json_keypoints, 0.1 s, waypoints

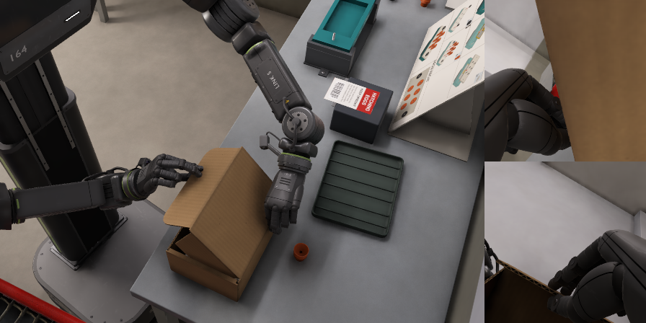R 396 41 166, 89 46 -3, 2 1 100, 5, tips 12 30 104, 20 45 106, 5 49 106, -8 36 47, -18 35 42. L 563 74 88, 25 -33 -91, -17 91 -38, 0, tips 12 -34 105, 20 -41 105, 5 -41 105, -8 -34 53, -18 -33 48. Base. Camera 797 -353 989, -34 46 -82, 80 60 0
{"right": {"points": [289.9, -14.9, 168.7, 395.9, 40.5, 153.3, 396.5, 40.7, 178.0], "thumb": [12.4, 29.6, 104.4], "index": [20.0, 45.2, 106.4], "middle": [4.7, 48.9, 106.0], "ring": [-8.1, 36.0, 46.8], "little": [-18.1, 35.0, 42.4]}, "left": {"points": [532.9, 113.8, 197.4, 561.1, 83.4, 84.3, 564.4, 65.2, 91.8], "thumb": [12.3, -34.0, 104.9], "index": [19.7, -40.5, 105.1], "middle": [4.9, -41.5, 105.0], "ring": [-8.4, -34.2, 53.0], "little": [-18.2, -33.4, 47.8]}, "base": [0.0, 0.0, 0.000]}

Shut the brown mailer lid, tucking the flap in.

{"right": {"points": [298.3, -12.4, 163.1, 403.0, 42.7, 140.0, 405.2, 43.2, 163.7], "thumb": [13.4, 29.0, 103.4], "index": [20.3, 48.2, 106.8], "middle": [4.1, 49.8, 104.9], "ring": [-8.2, 35.8, 46.7], "little": [-17.9, 35.0, 42.3]}, "left": {"points": [527.2, 113.3, 211.6, 555.7, 83.3, 98.5, 559.2, 65.1, 106.0], "thumb": [13.0, -38.0, 103.1], "index": [19.6, -40.0, 105.2], "middle": [5.1, -40.0, 104.9], "ring": [-8.4, -34.3, 53.0], "little": [-18.1, -33.5, 48.2]}, "base": [0.1, -0.8, 0.001]}
